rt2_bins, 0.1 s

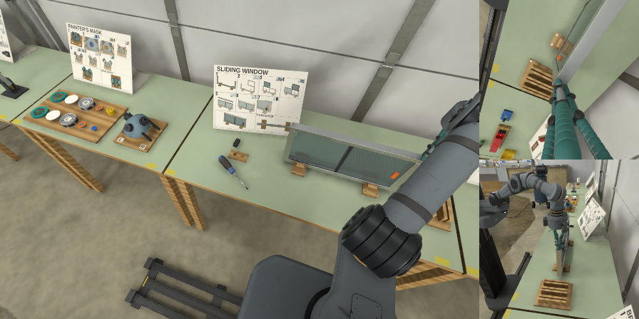R 651 -241 249, 0 -1 -100, 28 96 -1, 7. Base. Camera 8 194 879, 54 20 -82, 34 -94 0

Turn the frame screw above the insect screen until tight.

0 128 128 128 128 128 135 221 128 128 128
